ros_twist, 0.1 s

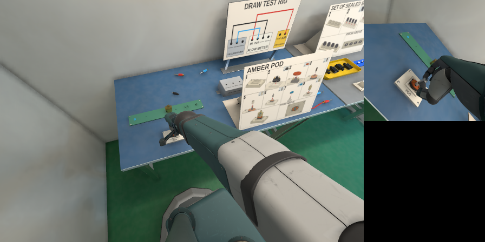R 55 497 57, 0 -7 -100, 1 100 -7, 2, tips 17 33 107, 18 57 108, 7 44 68. Base. Head 64 60. Camera -31 233 625, 22 44 -87, 90 -44 0

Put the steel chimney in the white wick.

twist: {linear: {x: -0.003, y: -0.001, z: -0.012}, angular: {x: -0.02, y: 0.04, z: 0.00}}
gripper: {position: 0.000}
thumb: {thumb_x: 0.000, thumb_y: 0.000, thumb_z: 0.000}
index: {index_x: 0.000, index_y: 0.000, index_z: 0.000}
middle: {middle_x: 0.000, middle_y: 0.000, middle_z: 0.000}
cmd_vel: {linear: {x: 0.000, y: 0.000}, angular: {z: 0.00}}
head: {pan: 0.00, tilt: 0.00}
